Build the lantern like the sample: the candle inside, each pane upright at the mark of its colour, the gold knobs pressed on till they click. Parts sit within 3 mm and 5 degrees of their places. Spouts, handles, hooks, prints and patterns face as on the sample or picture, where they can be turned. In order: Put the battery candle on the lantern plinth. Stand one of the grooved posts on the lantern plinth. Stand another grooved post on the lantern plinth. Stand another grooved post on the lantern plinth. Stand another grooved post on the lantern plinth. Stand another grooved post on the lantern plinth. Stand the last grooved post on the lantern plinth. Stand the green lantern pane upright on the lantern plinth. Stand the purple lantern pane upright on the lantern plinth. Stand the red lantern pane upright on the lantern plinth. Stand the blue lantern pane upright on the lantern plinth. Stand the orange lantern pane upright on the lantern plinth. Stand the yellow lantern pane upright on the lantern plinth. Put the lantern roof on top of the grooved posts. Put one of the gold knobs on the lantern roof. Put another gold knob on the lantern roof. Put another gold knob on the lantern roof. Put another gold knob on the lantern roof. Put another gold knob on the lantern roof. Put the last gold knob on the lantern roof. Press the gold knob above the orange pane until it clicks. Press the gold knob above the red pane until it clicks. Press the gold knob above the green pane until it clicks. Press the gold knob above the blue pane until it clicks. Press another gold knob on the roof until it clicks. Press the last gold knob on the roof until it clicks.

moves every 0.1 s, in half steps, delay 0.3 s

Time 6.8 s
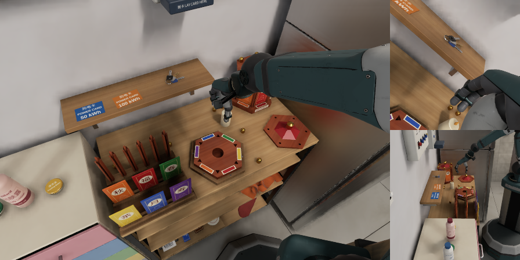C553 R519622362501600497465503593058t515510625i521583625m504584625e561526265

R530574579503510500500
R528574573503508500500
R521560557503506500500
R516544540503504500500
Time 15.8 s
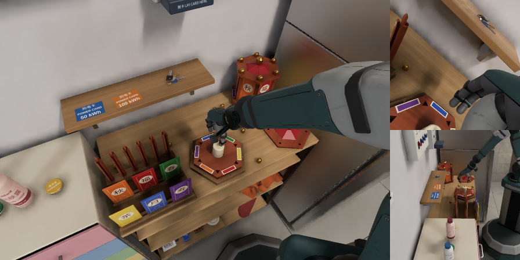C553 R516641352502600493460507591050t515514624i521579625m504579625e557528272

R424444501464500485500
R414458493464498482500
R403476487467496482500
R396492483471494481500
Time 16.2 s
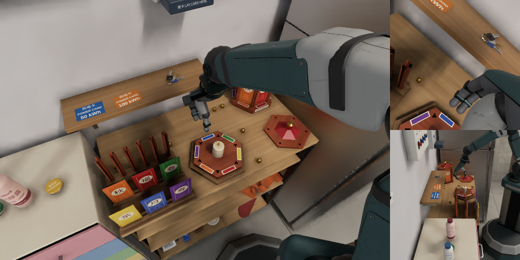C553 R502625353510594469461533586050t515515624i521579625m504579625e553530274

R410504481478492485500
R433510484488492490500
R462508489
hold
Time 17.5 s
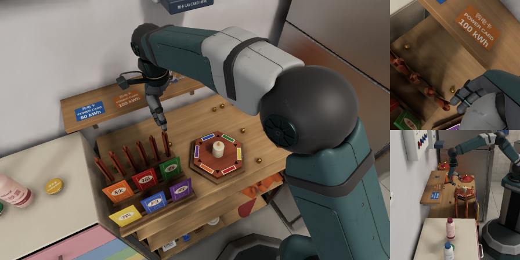C553 R476622348527580446464560571050t528520625i521587625m504584627e532544290

Rt488522484i501508492m501512489
Rt492507496i500499501m501502498
Rt498500501i499479512m500487509
Rt501498502i497454513m500462516
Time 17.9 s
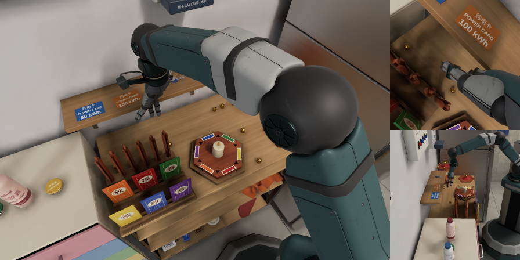C553 R476622348527580446464560571035t568594580i526640601m504648607e532544290

Rt503496503i497451504m500444508
Rt504496502i498465495m500454498
hold
Ri500493496m500490494
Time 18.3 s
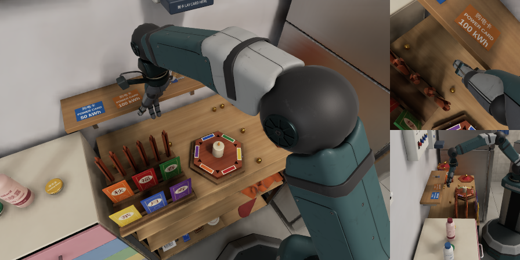C553 R476622348527580446464560571010t560600577i525617612m504633616e532544290

hold
Ri500492496m500490495
R500504500i500487492m500485492
R500510500i500491494m500489494
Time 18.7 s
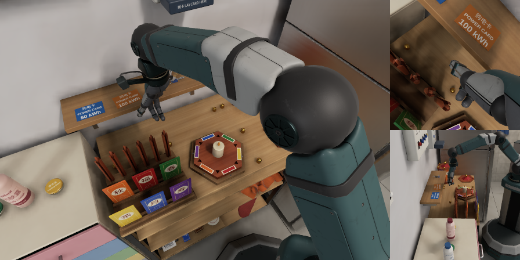C553 R476622348527580446464560571000t564596579i523582606m504587613e532544290

R500514500i500496498m500496498
R500514500t498501500i500496497m500495497
R500514500t496502500i500495496m500494496
R500516500t499500500i500498499m500498499
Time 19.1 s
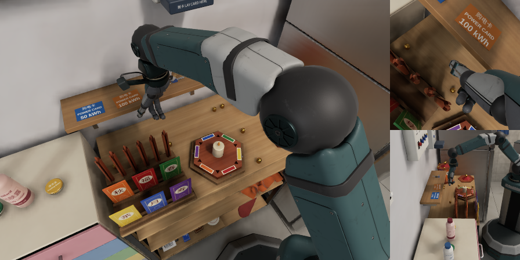C553 R476623348527580446464560571000t564596579i523570599m504572604e532544290

R500516500t502499500
R500514500
R500510500
hold
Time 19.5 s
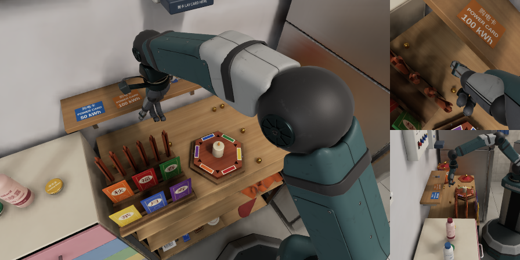C553 R476626348527580446464560571000t562597579i523566596m504567601e531545291

hold
hold
Rt510489504
Rt506485508
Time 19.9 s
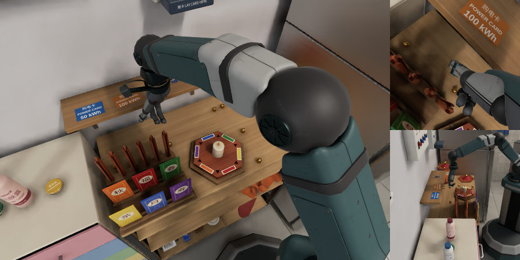C553 R476628348527580446464560571000t564596579i523566597m504569603e531545291

Rt511480509
Rt525458510
Rt526452506
Rt516451506
Rt501454506
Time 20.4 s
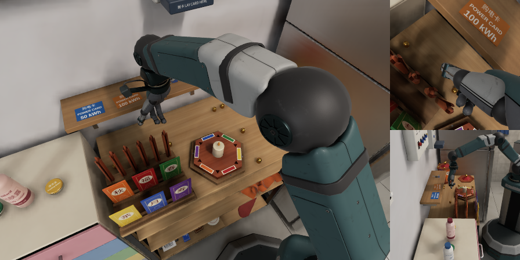C553 R476628348527580446464560571000t572582587i523566597m504569603e531545291

Rt494457504
Rt486463505
Rt482475507
Rt481486509
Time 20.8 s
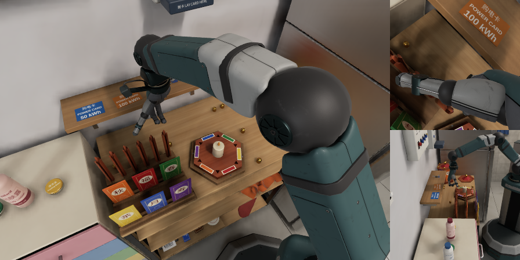C553 R476628348527580446464560571029t596524597i523566597m504569603e531545291

Rt481493509
Rt495509506
Rt484527511
Rt474540513
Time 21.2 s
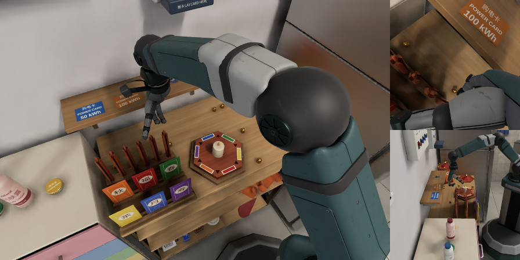C553 R476628348527580446464560571066t576486606i523566597m504569603e531545291

Rt471537510
Rt472524505
Rt475515501
Rt479508499
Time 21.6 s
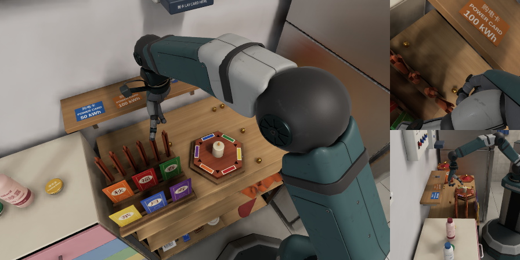C553 R476628348527580446464560571043t555509621i523566597m504569603e531545291

hold
hold
hold
R498520504
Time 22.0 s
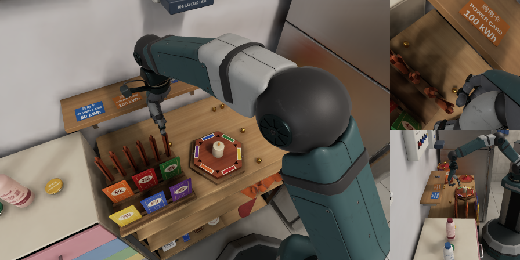C553 R476628348527580446464560571017t520535625i523566597m504569603e531545291

R496540507
R497554506
R500554503
R503546497
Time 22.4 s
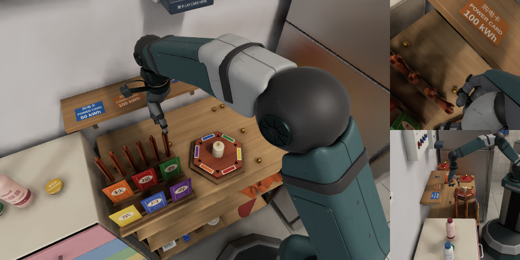C553 R476629348527580446464560571016t515537624i523566597m504569603e531546292

R503534494
R503520494
hold
R500500500
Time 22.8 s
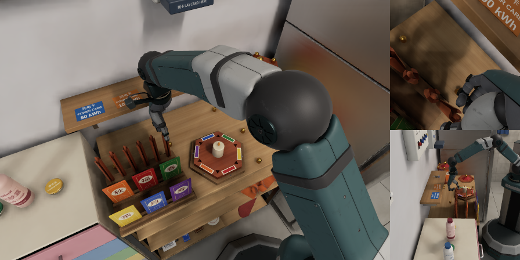C553 R476640349527580446464560571016t515537624i523566597m504569603e529549294

hold
Rt501510497
Rt502514495
Rt502513496
Rt502512495
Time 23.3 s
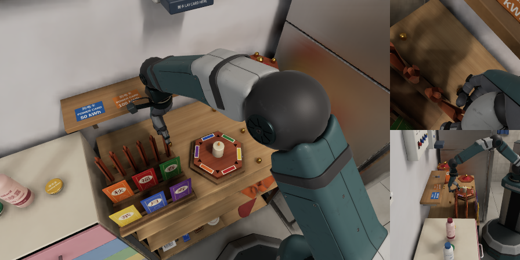C553 R476642348527580446464560571015t515537624i523566597m504569603e529549294

Rt502513494
Rt502513494
Rt502513494
Rt502513494
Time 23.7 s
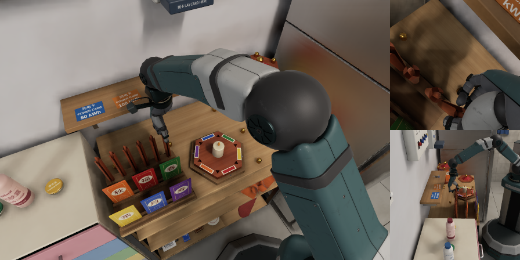C553 R476642348527580447464560571007t517546621i523568597m504569603e529549294

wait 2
R500482500
R500464500
R507458502500502500500
R517466506500504500500
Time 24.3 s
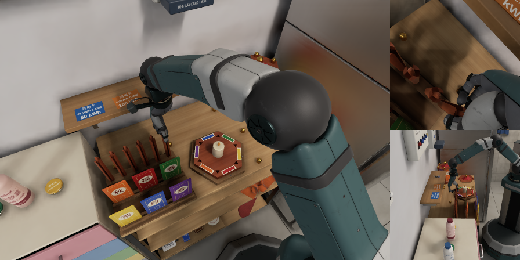C553 R476642348527580446464560571006t517548621i523569597m504569603e529549294

R539466515500510500500
R560460523500514500500
R578456528501518501500
R591458532501522501500
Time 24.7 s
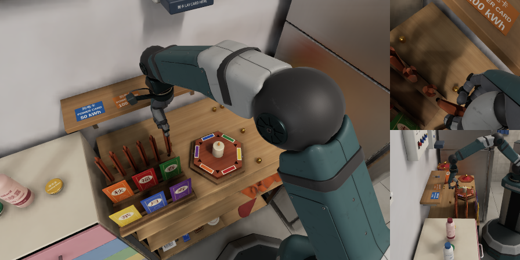C553 R478634349526580446465560572006t517548621i523570597m504569603e531546293

R597464532503524503500
R602472530504524502500
R604484526504526502500
R607494520503526500500
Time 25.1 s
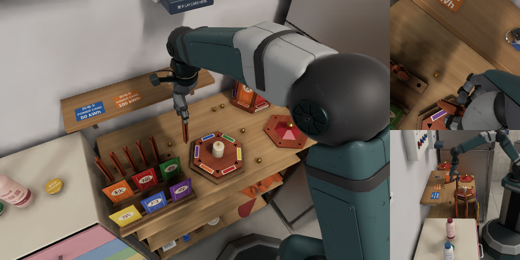C553 R495626355517581444476559577006t517548621i523570597m504569603e540541291

R607510514503526500500
R605524506503524500500
R595538496503522500500
R582548488503520500500
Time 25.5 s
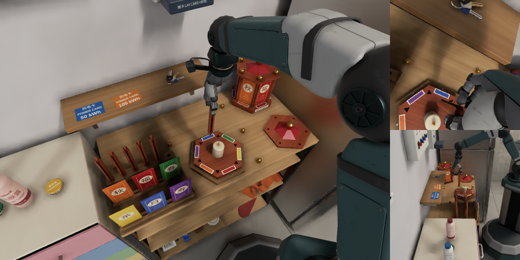C553 R516623360506583444490556582006t517548621i523570597m504569603e550536288

R557548487503514500500
R531540492
R513524496500502500500
hold
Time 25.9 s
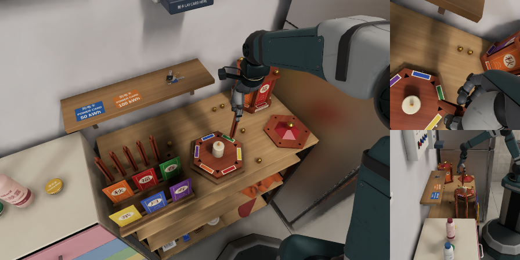C553 R535631358496584445503555584006t517548621i523570597m504569603e558533285

hold
hold
hold
R500500500497498500500
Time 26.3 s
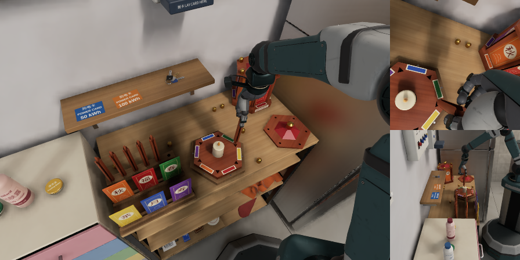C553 R537636358495584445504555584006t517548621i523570597m504569603e559533286

R499502499496498498500
R497506500496498498500
R497510500496498498500
R499512499
R500512500
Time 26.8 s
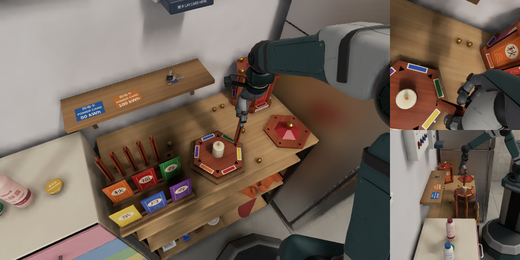C553 R537636357496583444504556583006t517548621i523570597m504569603e559534286

R500512500
R500512500
R500512500
R500510500
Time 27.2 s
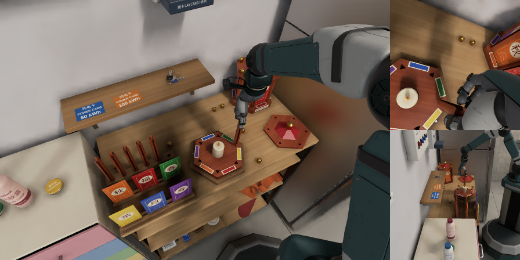C553 R537638357497582443503557582006t517548621i523570597m504569603e558535288

R500510500
R500508500
hold
hold
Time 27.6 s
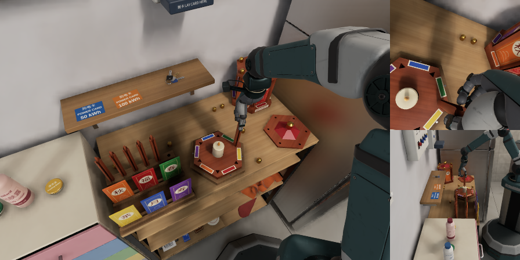C553 R537641357497582443503558582006t517548621i523570597m504569603e558535289

Rt499494502i500499500
Rt498484505
Rt499483505
Rt498485503
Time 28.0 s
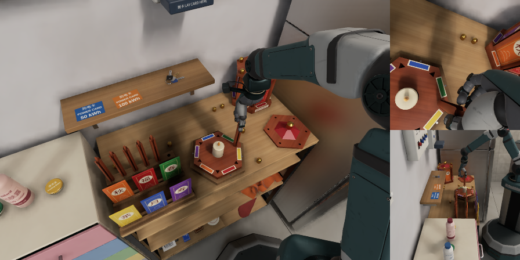C553 R537641357497582443503557582006t517548621i523570597m504569603e558536290

Rt499497500i500501500
Rt500504499
Rt500506499
hold
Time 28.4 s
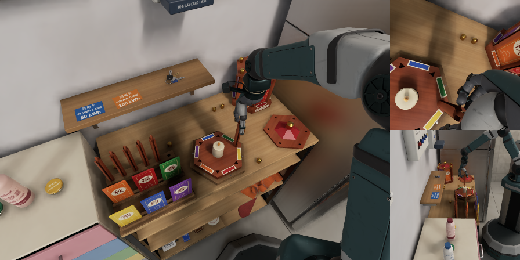C553 R537641357497582443503557582024t515530626i523569597m504569603e558536290

Rt500502499
hold
Rt500501500
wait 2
R500500503
R501494504
R501476504
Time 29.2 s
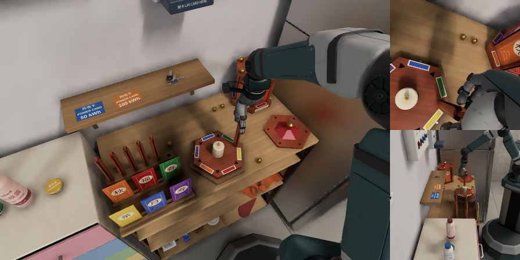C553 R537641357497582443503557582018t515536625i523570597m504569603e558536290

R501454501
R500440500
R496438498
R485442495499496499500
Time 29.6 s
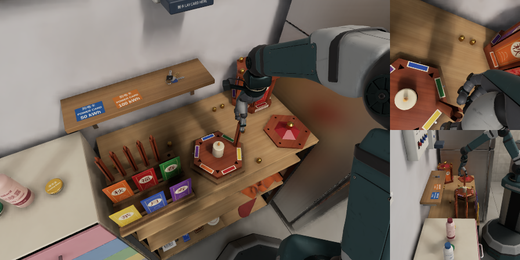C553 R537638358497582443503557582017t515537625i523570597m504569603e558535289

R469448491499492499500
R441454484499486499500
R419462478499482499500
R402472475499478499500
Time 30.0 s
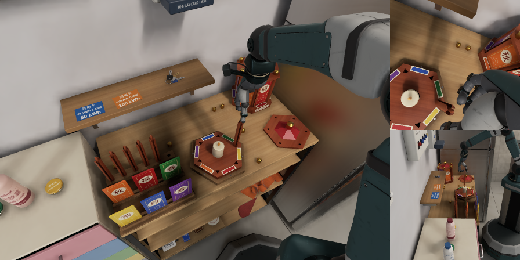C553 R535626357498582442502558582017t515537625i523570597m504569603e559533284

R396482474499476499500
R393492477499476499500
R393500477499476499500
R392508479499478499500
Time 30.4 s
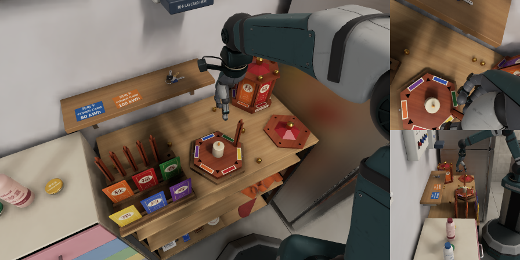C553 R518619353506581442490558581017t515537625i523570597m504569603e554532282

R394514479499480499500
R394522481500480500500
R397526482500480500500
R401530483500482500500
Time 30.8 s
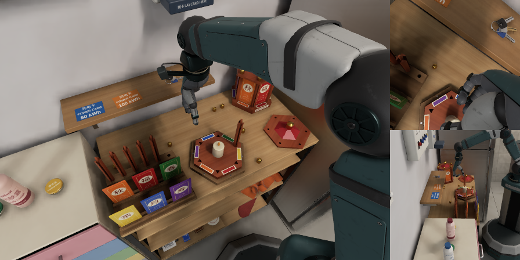C553 R496619348516580443477560577017t515537625i523570597m504569603e545535284

R408532485500486500500
R430530490500490500500
R452524493500492500500
R477514497
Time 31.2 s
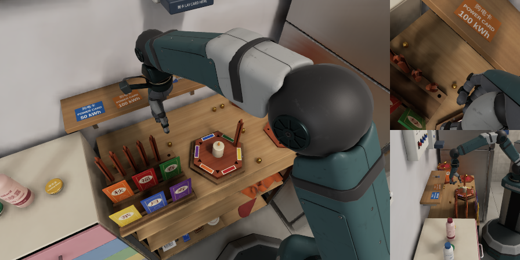C553 R475624345525580445467560573017t515537625i523570597m504569603e533542288

R493504498
hold
hold
R500520500
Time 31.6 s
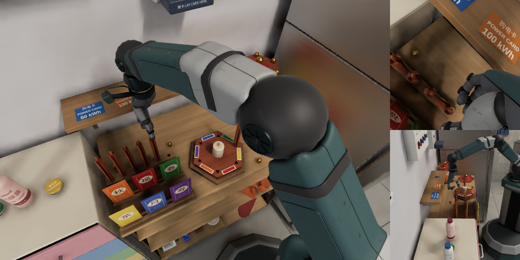C553 R467629343527580446464560571017t515537625i523570597m504569603e526548291

R501540501
R501552501
R503552500
R502544496
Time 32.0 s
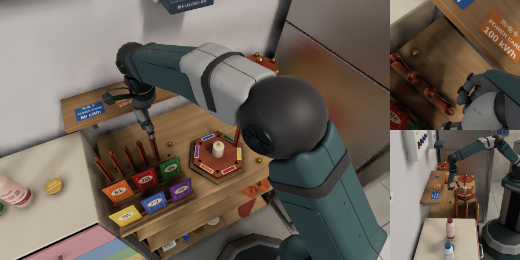C553 R467631343527580446464560571017t515537625i523570597m504569603e526548291

R503534494
R502518496
hold
hold
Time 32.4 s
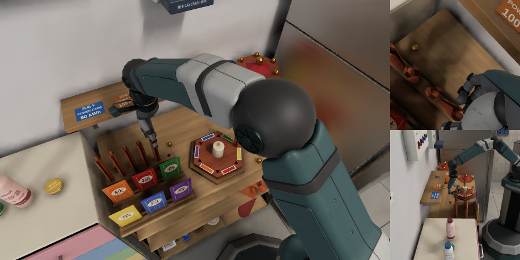C553 R467641343527580446464560571017t515537625i523570597m504569603e525550293

hold
Rt503515495
hold
Rt503515494
Rt502513494
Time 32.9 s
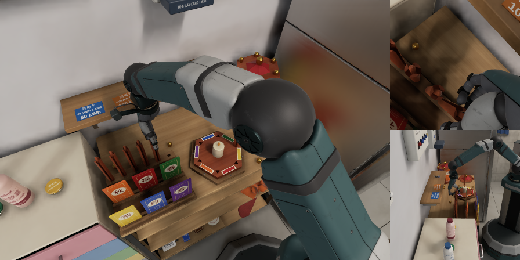C553 R467642343527580446464560571017t515537624i523570597m504569603e524550293

Rt502514493
Rt502514492
Rt502515492
Rt501515491
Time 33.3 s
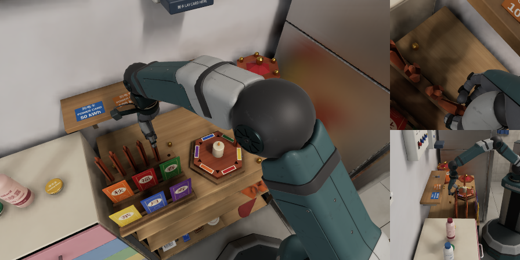C553 R467642343527580446464560571005t518550620i523572596m504569603e524550293

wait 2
R500480500
R501462499
R510456499
R523462498500498500500
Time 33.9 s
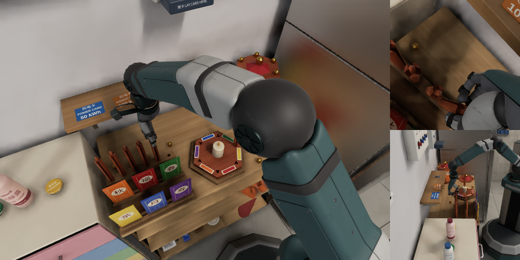C553 R467642343527580446464560571005t518551619i523573596m504569603e524550293

R545460496500492500500
R568454491500486500500
R588452485500480500500
R598458484500474500500
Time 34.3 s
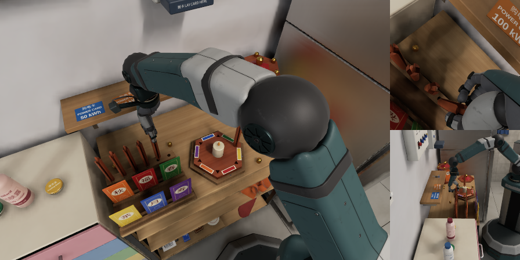C553 R469635343527580447463560571005t518551619i523573596m504569603e527547290

R607470485500470500500
R611482486501466501500
R611498489503466500500
R609510493501468499500
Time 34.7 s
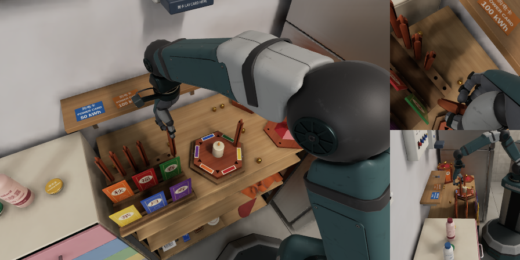C553 R486625340534581451454559566005t518551619i523573596m504569603e538537284

R609522496501472499500
R608530500501476499500
R603538504501484499500
R593542508501490499500
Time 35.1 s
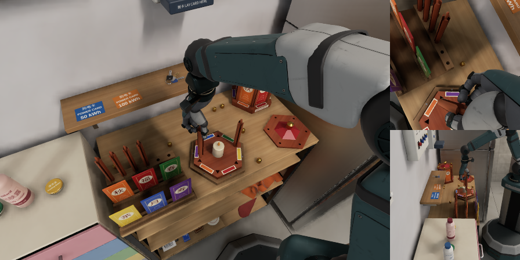C553 R510624338544581462440558555005t518551619i523573596m504569603e550531276

R573536511
R549528508
R524516505
R510506502
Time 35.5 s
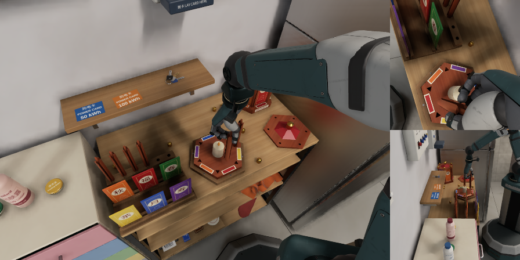C553 R531632339548582469433558547005t518551619i523573596m504569603e557529273

hold
hold
hold
R500504500
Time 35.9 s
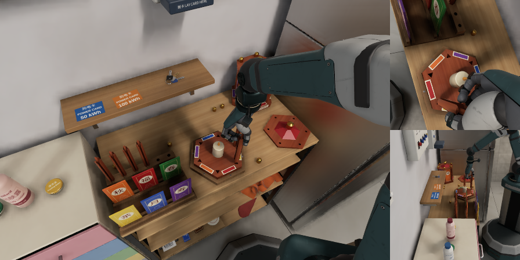C553 R538636340549582469433558547005t518551619i523573596m504569603e558529275

R501510501500498500500
R501512501500496500500
R501512501
R500512500
R500512500
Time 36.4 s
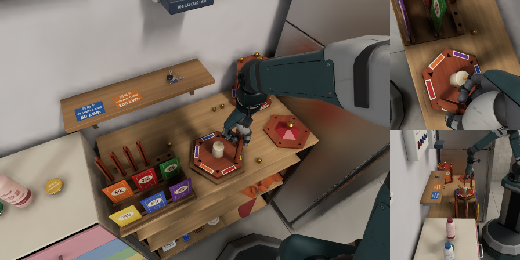C553 R538637340549582469433558547005t518551619i523573596m504569603e558529275

R500512500
R500512500
R500512500
R499512499
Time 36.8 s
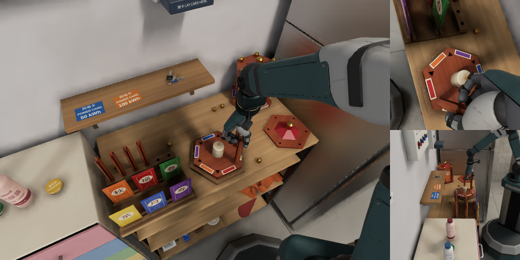C553 R538639340549582470432558546005t518551619i523573596m504569603e558530277

R499508499
R500504500
hold
hold
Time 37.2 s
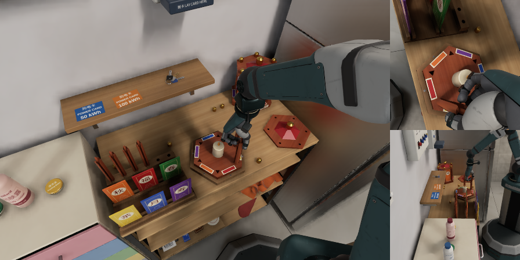C553 R538642340549582470432558546005t518551619i523573596m504569603e557530278

Rt502509495i500499500
Rt498484506
hold
Rt499483505
Rt498490502i500501500
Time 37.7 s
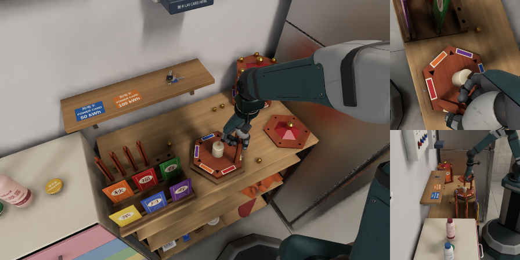C553 R538642340549582470432558546005t518551620i523573596m504569603e557530278

Rt499498500
Rt499502499
Rt500504499
hold
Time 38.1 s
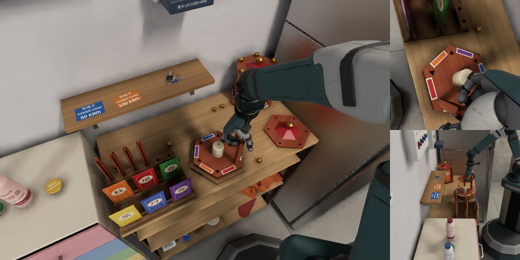C553 R538642340549582470432558546023t515533625i523572596m504569603e557530278

hold
R497498503
R494492503
R496474501
R499452501
R500438500
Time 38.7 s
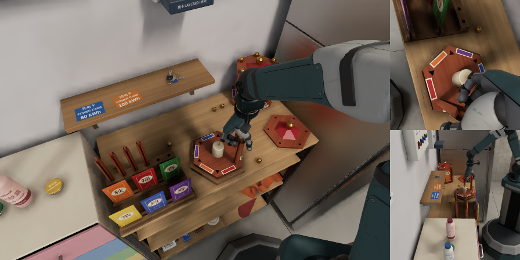C553 R538642341549582470432558546019t515536624i523573596m504569603e557530278

R496436498
R477442497
R456448495497502500500
R428456491497506500500
